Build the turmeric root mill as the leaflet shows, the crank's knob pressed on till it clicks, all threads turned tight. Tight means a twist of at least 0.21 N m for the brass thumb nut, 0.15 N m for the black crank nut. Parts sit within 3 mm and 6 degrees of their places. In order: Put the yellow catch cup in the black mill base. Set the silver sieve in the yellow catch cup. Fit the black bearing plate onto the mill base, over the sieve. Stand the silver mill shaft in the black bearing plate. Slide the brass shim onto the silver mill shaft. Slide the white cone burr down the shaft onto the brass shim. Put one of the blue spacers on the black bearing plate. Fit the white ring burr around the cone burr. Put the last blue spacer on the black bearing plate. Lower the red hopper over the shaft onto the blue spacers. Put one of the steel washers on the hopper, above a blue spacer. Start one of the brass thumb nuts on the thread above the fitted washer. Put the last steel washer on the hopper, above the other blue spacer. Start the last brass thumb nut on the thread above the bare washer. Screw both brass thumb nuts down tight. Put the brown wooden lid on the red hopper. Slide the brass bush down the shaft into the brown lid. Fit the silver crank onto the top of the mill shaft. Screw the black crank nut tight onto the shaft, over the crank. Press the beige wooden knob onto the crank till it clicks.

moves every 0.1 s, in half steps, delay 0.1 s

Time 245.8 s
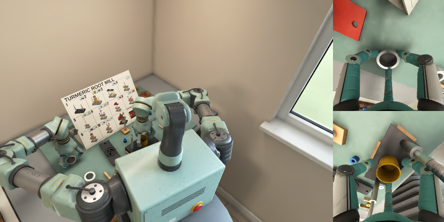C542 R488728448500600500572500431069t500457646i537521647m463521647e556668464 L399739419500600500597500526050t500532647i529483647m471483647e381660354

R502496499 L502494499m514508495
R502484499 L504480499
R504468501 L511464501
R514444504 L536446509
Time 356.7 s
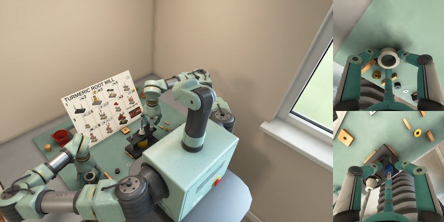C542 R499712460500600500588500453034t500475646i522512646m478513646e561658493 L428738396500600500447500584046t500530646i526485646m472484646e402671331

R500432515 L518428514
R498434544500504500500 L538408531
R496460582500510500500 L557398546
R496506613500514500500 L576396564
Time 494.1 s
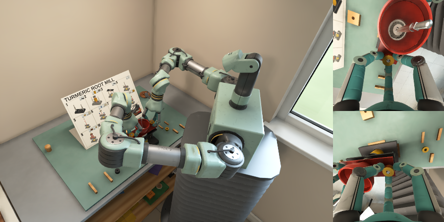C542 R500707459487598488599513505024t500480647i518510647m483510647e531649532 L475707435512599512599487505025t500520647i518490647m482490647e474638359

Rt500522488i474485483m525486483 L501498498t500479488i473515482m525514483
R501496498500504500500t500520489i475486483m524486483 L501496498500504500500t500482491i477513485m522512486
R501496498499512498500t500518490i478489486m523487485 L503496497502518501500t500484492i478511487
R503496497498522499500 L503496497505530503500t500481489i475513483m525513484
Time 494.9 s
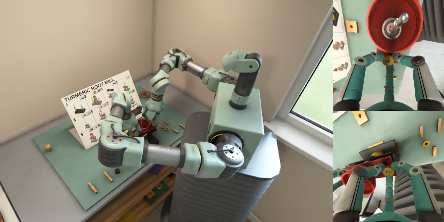C542 R500707459488599488599511488019t500483646i517505645m486511645e530650532 L475707435513599511598490481020t500517645i514489645m483494645e474638359

R504498499497530497500t500527483i464489475m529476474 L501496498505542505500t500480489i476520482m529509483
R504498499495530497500m528475474 L501496498505540505500t500481490i478520483m528506485
R504496499497530497500i463491475m527474474 L503496497507540504500t500479488i475523479m531506481
R504496499497528497500 L503496497505536505500t500476486i473526476m534507478
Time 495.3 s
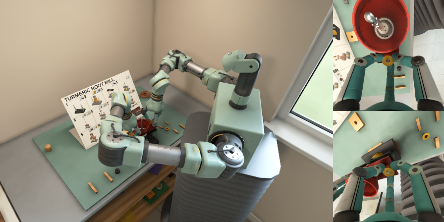C542 R500707459487598488595509471019t500483646i518503645m488514645e530652532 L475707435513599511590493457020t500517645i513486645m483497644e474637359

R504496499497522497500i462494475m526471474 Lt500475485i473529474m536507477
R504496499498516499500 Li474530473m536505477
R504496499498512499500i461496475m524469473 Li474532473m536503477
R504498499500498500500t501526483i461497475m524468473 L504498499500500500500
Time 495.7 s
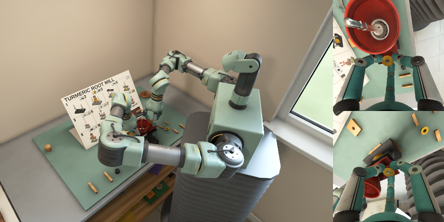C542 R500707459488598488591507460020t500483646i518502645m489515645e530653532 L475707435513599512584495446019t500516645i512485645m483498644e474637359

Rt501526483i461498476m524467473 Li476533473m537502477
Rt501526484i461499476m523467474
Lt499476485i476534473m537500478
Rt501526483i460500476m523466473
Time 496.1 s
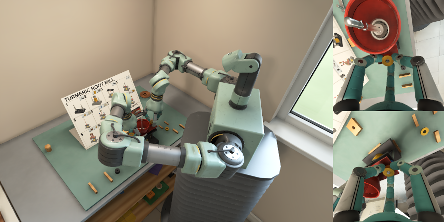C542 R500707459488599488592507462019t500483646i518503645m488514645e530653532 L475707435513599512585495447019t500516645i513485645m483498644e474637359

Rt501521488i468498482m521473480 L504496499t499481489i478527479m530502483
Rt500507497i490498496m508492496 Lt500493497i492509495m510502496
R501496498t500499500i501500500m500501500 Lt500501500i500499500m499500500
Rt500498500i501501500m498501500 Lt500502500i501499500m499499500
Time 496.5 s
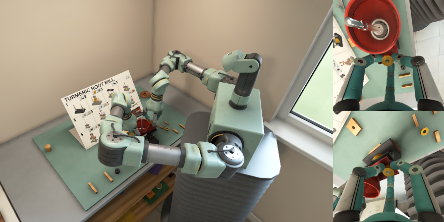C542 R500707459488599488592507462021t500482646i519502645m488515646e530653532 L475707435513599512585495447021t500517645i513485646m482498644e474637359

Rt500497500i501502500m497501500 Lt500503500i503500500m498498500
Ri501502500m497500500 Li503500500
Ri501502500
Ri501502500
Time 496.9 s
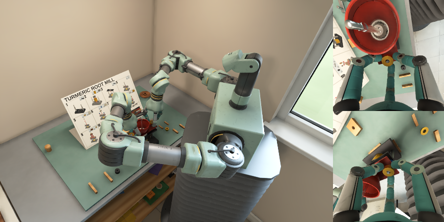C542 R500707459488599488592506461027t500479646i521504645m484516646e530653532 L475707435513599511584495446027t500520645i516483646m479496645e474637359

L501498498500498500500
R502498499501496502500t500499500i500501500m499500500 L502498499499486498500
R502498499501492502500t500498500i499504501m497499500 L502498499497472497500
R504498499502490501500t500498500i499505501m496498500 L502496501497464497500
R504496499502490501500t500498500i500505501m496497500 L502496501497464497500
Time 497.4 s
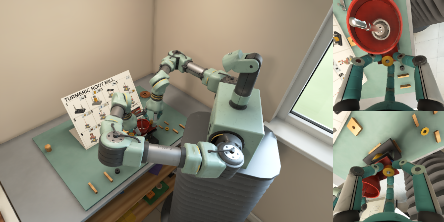C542 R500707459488598488593507463029t500478646i522506645m483515646e531653532 L475707435513598512588494452027t500520645i516483646m479496645e474637359

Rm497498501 L502496501498476499500
R501496498501496502500i501502501
R501498498
Ri500501500 Lm501501499
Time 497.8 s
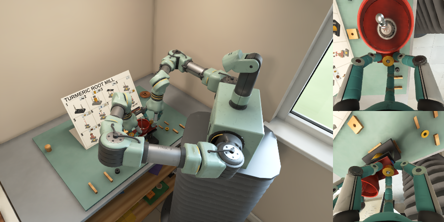C542 R500706459488599488594508467032t500476646i521511646m479513647e531652532 L475707435512599512594492468028t500520645i516483646m479495645e474637359

hold
Rt500499501i500501500m499500500 Lt500501500
Lm501500499
R502494499t500499500 L501496498
R502484499 L501484498
R502470506 L499470496500498500500
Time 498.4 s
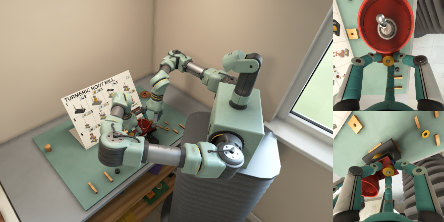C542 R500706459487598488594508468034t500475647i521512647m478513647e530652532 L475706435512599512594492468028t500521645i516483646m479496644e474637359

R499462525 L485452490497496503500
R499462554 L472442483492492508500m500500501
R494478589505500495500 L460440476485488513500t500502501i503502501m499496502
R492494612511500489500 L458444476482486516500t500503501i504503500m499494502
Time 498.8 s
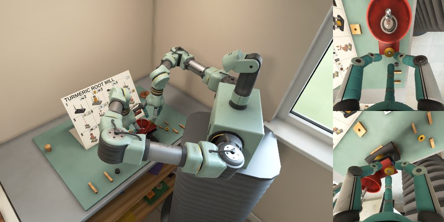C542 R499701465487598488594508468034t500475646i521512647m478513647e534649535 L472699433509599510595494471028t500521645i516483646m479495644e475632359

R489512625514500484500 L464458481483486515500t500503501i504503501m499494502
R489522624514500484500 L473470485489490511500i503502500m499496501
R491524608513500486500 L485484490t500502500
R494522589510500491500 L494492493497498503500m500498500
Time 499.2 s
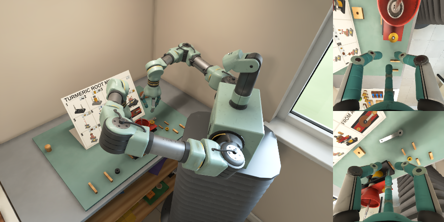C542 R497703487496600495595502468034t500475646i521512647m478513647e544646542 L465692430501600501598499478033t500524646i521487647m478489646e477624361

R497516563509500495500 Lt500501500m500499500
R499510542505500496500
R500504521
hold
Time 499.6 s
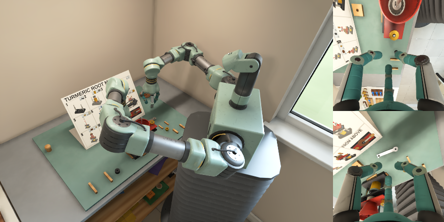C542 R496706499500600499595500468034t500475646i521512647m478513647e549646545 L465691430500600500598500479034t500525646i521487646m478488646e478623361

hold
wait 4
R501496496
hold
hold
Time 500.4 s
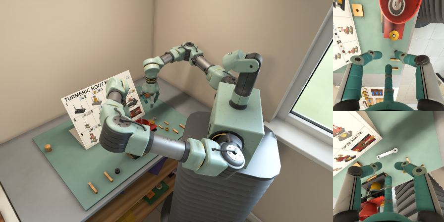C542 R496707499500600500595500468034t500475646i521512647m478513647e549646545 L465691430500600500598500479034t500525646i521487646m478488646e478623361

hold
Ri501501500
Rt500492503i508504502m493504502
Rt500474506i523513505m477513505
Rt500456503i538522503m462522503
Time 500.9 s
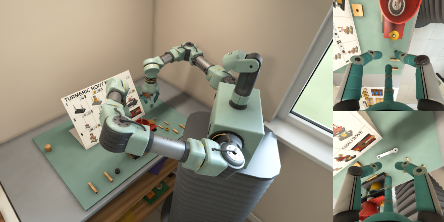C542 R496706499500600500595500468038t500473647i523513647m476514647e549646545 L465691430500600500598500479034t500525646i521487646m478488646e478623361

Rt500458498i540523498m460523498
Rt500469494i528516494m472516494
Ri514508495m486508495
Rt500493498
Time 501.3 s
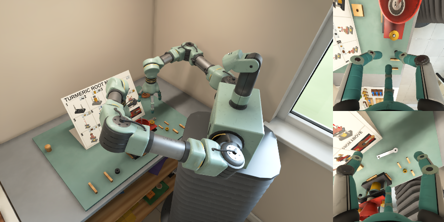C542 R496706499500600500595500468135t500424649i565538649m434538649e549646545 L465691430500600500598500479034t500525646i521487646m478488646e478623361

hold
Rt500501500i501501500
R501494498t500507500i496498500m504498500
R501482498t500513500i489494500m510494500
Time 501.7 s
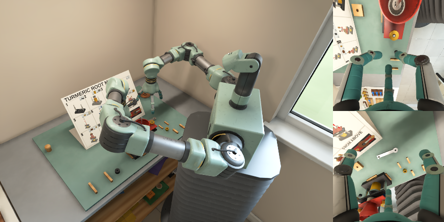C542 R496706499500600500595500468142t500418647i571541646m429541647e549646545 L465691430500600500598500479034t500525646i521487646m478488646e478623361

R502464499t500512500m510494500
R499440511t500509500i491495500m509495500
R497422528t500506500i490494500m509495500
R491420563t500504500i490494500m510495500
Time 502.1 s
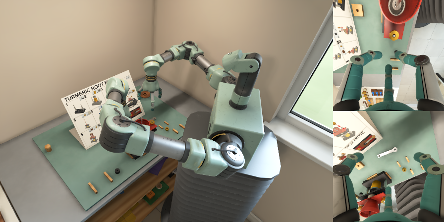C542 R496702500500600500595500468121t500432647i559534647m440534647e550643545 L465692430500600500598500479034t500525646i521487646m478488646e478623361

R485430596t500505500i490494500m509495500
R479458626500502500500t500506500i490494500m510494500
R477484639t500508500i490494500m510494500
R476508644502502499500t500508500i490494499m510494500 L501498498
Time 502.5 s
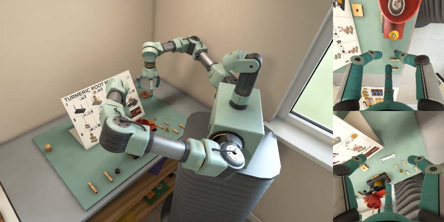C542 R493690514500600499595500468098t500439647i547527647m452528647e555636547 L465691430500600500598500479034t500525646i521487646m478488646e478623361

R475524642502502501500t500508500i490494494m510494496
R478540637t500508500i490494490m510494491
R480558630502502501500t500508500i489494488m511494487
R482578615502502501500t500511495i496498494m509495490
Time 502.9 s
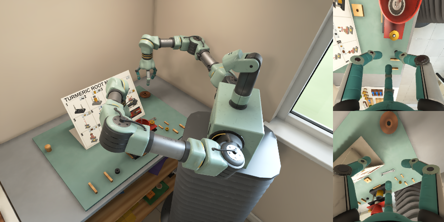C542 R488693540500600499594500466070t500449647i533519641m465520643e559638549 L465692430500600500598500479034t500525646i521487646m478488646e478623361

R484600600t500512491i497498495m503498494
R486616577t500511489i497499498m502498498
R490624555t500511491i499500498m500500499
R494616531t500509498i493496496m508496496
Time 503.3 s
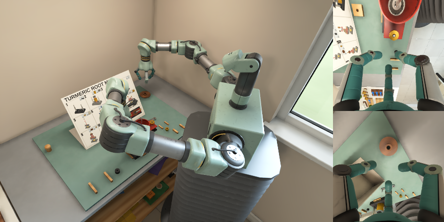C542 R485710559500600499594500466050t500464639i527516633m473515633e555646548 L465691430500600500598500479034t500525646i521487646m478488646e478623361

R498600515t500497503i499499500m501500500
R499572504t500498499
R502550499t500501496
R501524498t500505496i495497497m505497497
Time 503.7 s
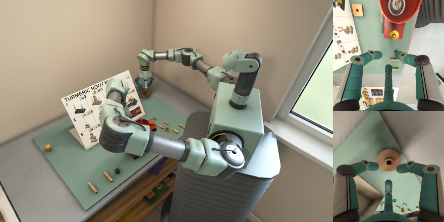C542 R484729564500600500594500466043t500467637i524514632m476514632e552656547 L465691430500600500598500479034t500525646i521487646m478488646e478623361

Rt500510495i486492492m514491492
R501498496t500502498i498499499m502499499
Rt500498500i506504503m494503503
Ri509505505
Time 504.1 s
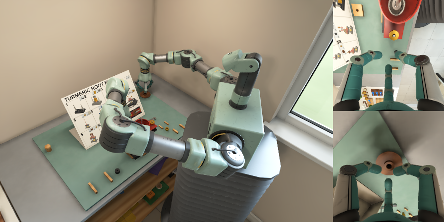C542 R484732564500600500594500466026t500475631i516509628m483509628e551658546 L465691430500600500598500479034t500525646i521487646m478488646e478623361

R503498497
R503510497
R503524497
R503536495
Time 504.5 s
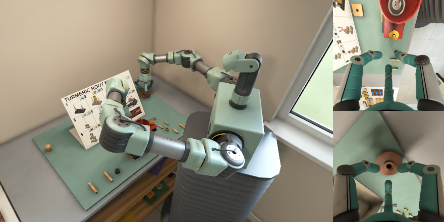C542 R484733564499600500594501466042t500471632i525514633m475514632e551658546 L465691430500600500598500479034t500525646i521487646m478488646e478623361

R503538495
R503532495
R503522497
hold
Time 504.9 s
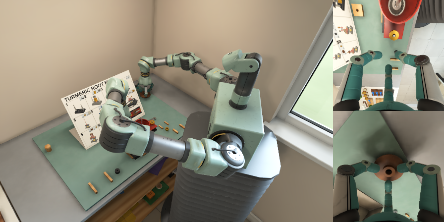C542 R484740564500600500594500466042t500471632i525514633m475514632e551662546 L465692430500600500598500479034t500525646i521487646m478488646e478623361

hold
hold
hold
R503496497501500498500
Rt500506501i495497500m504498501
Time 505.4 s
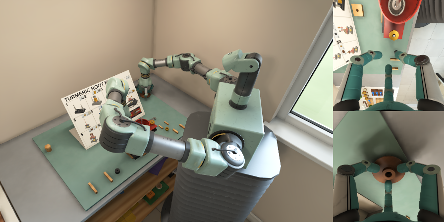C542 R484741564500600500594500466042t500471632i525514633m475514632e550663545 L465691430500600500598500479034t500525646i521487646m478488646e478623361

hold
R501496498t500505500m504498500
Rt500503500i495497500m505497500
Rt500503500i495497500m505497500
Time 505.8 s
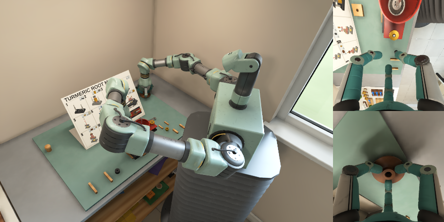C542 R484741564501600501594500466032t500477633i520512633m479512633e550663545 L465691430500600500598500479034t500525646i521487646m478488646e478623361

Rt500503500i495497500m505498500
Rt500504500i499500500m500500499
Rt500500499i497499498m503499498
Rt500502497i494497496m506497496
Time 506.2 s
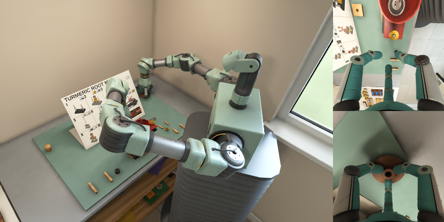C542 R484741564501600501594500466026t500479634i518510634m481511633e550663545 L465691430500600500598500479034t500525646i521487646m478488646e478623361

Rt500503496i492495494m509495495
R503490497t500504497i492496495 L497494497
R503480495 L488488495
R504462491 L471484492500496500500
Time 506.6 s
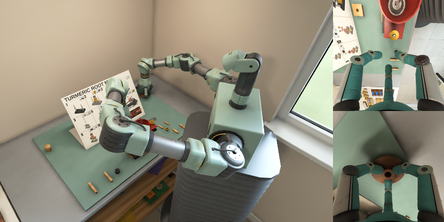C542 R484741564501600501594499466024t500479632i517509632m482510632e550663545 L464691430500600500598500479034t500525646i521487646m478488646e478623361

R504446478 L453486486500488500500
R508428456 L431494482500470500500
R512414430 L413500479500452500500
R515402406 L407506478501444502500
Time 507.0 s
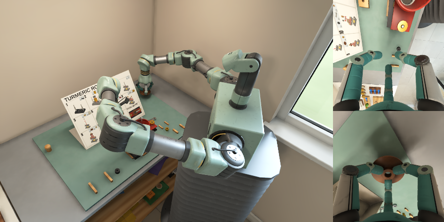C542 R485732559500600501594500466024t500479632i517509632m482510632e552658547 L455690428501600500599499489034t500525646i521487646m478488646e478622361

R517396391498500501500 L413506479501448502500
R519394383 L431506482501460502500
R520394380 L450504485501472502500
R520396378 L471502492501484502500
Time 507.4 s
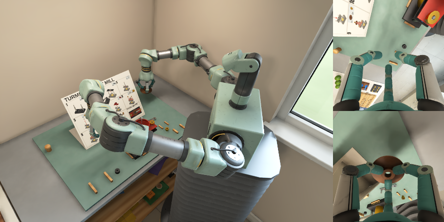C542 R488714541500600500594500466024t500479632i517509632m482510632e558649550 L440691425501600500598499519034t500525646i521487646m478488646e477625364

R517400375 L486500496
R507418369 L497498497
R495446364499500498500
R480488377 L501498496500500500500
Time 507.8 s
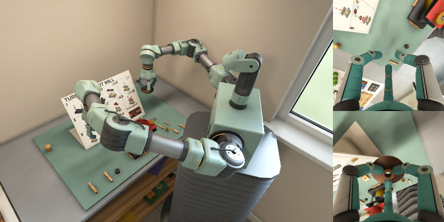C542 R490698520500600500594500466024t500479632i517509632m482510632e556642548 L437691424500600500597500524034t500525646i521487646m478488646e477626365

R469530403
R468552438 L501498498
R475552463
R486532481
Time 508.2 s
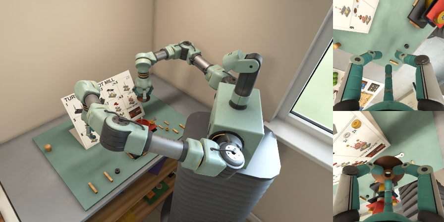C542 R485703504501600501594499466024t500479632i517509632m482510632e545643543 L437692424500600500597500524034t500525646i521487646m478488646e477627365

R495514491500500500500
hold
hold
hold
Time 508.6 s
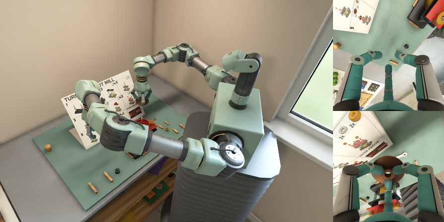C542 R484706502501600500594499466024t500479632i517509632m482510632e542646541 L437691424500600500597500524034t500525646i521487646m478488646e477626365

hold
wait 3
R504498499
hold
hold
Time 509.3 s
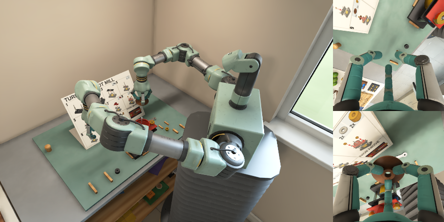C542 R484706502501600500594499466024t500479632i517509632m482510632e542646541 L437691424500600500597500524034t500525646i521487646m478488646e477626365

R501496498
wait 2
B501504494
B502511484
B503520470
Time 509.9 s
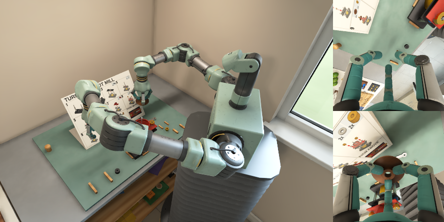C542 R485707503501600500594499465024t500479632i517509632m482510632e542646541 L437691425500600500597500523034t500525646i521487646m478488646e476626365

B504528459
B506536448
B507542438
B509548430
